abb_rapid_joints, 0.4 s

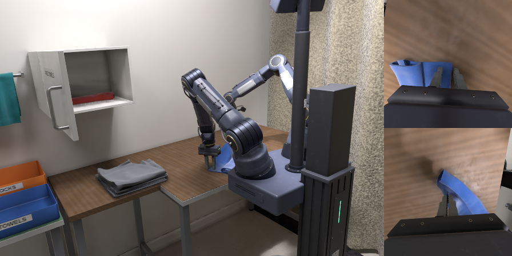R joints 1 48 18 89 -38 59 -52, 508 -123 126, -5 0 -100, -100 3 5, 3. L joints -8 57 5 102 -41 35 -15, 442 86 16, -4 -2 -100, 89 46 -5, 27. Torso joints 538. Base. Camera -726 942 665, 81 -52 -28, -55 -83 -6
T_ROB_R: MoveAbsJ [1.3,47.8,18.1,88.6,-38.1,59.2,-51.8], vmax, fine, tool0;
T_ROB_R: g_MoveTo 2.9;
T_ROB_L: MoveAbsJ [-7.6,56.5,5.2,101.9,-41.3,35.2,-14.7], vmax, fine, tool0;
T_ROB_L: g_MoveTo 27.1;
Set_torso [538.2];
Set_base [0.0,0.0,0.0];

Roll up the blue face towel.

T_ROB_R: MoveAbsJ [1.3,47.9,18.1,88.5,-38.1,59.2,-51.8], vmax, fine, tool0;
T_ROB_R: g_MoveTo 4.0;
T_ROB_L: MoveAbsJ [-7.0,57.2,5.4,101.5,-41.1,35.0,-15.2], vmax, fine, tool0;
Set_base [-0.1,0.2,0.0];
